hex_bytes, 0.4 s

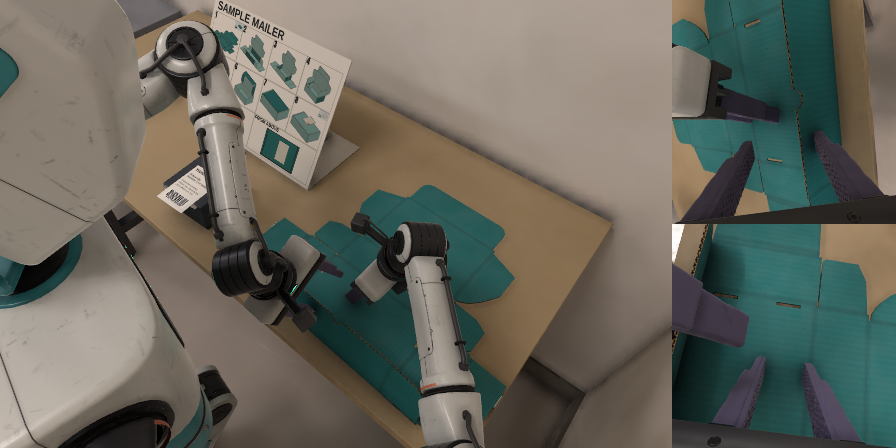R 48 772 457, -27 92 27, 68 -1 73, 45. L -27 710 414, 35 86 38, -58 52 -63, 73. Base. Camera 790, 0 78 62, 100 0 0

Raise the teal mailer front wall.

800800800800800800A367E87A89EA86F80F7FD6F8800800800
